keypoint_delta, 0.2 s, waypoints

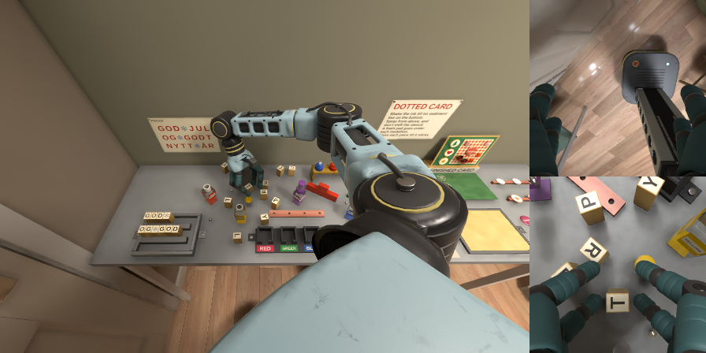R -46 547 411, 29 90 -33, -75 0 -66, 32, tips 19 -24 131, 19 24 131, -19 24 131, -19 -24 131. L -344 299 -101, 0 100 0, 70 0 71, 112, tips 19 66 131, 19 -66 131, -19 -66 131, -19 66 131. Base. Head -46 50. Camera 596, 0 77 64, 100 0 0

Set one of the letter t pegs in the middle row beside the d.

R500500500495500496504500504t500505500i500495500m500496500r500505500 L500500500
